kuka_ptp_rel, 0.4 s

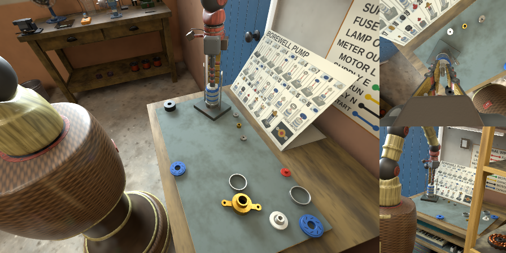R joints 8 22 28 85 0 45 43, 636 -87 158, 0 0 -100, -78 -63 0, 16. Torso joints 299. Base. Camera 218 -561 555, 36 59 -72, 81 -58 -8

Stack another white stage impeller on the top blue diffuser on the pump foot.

PTP_REL {A1 0.03, A2 0.05, A3 -0.02, A4 -0.05, A5 0.00, A6 0.02, A7 -0.03}
GRIP(28.7)
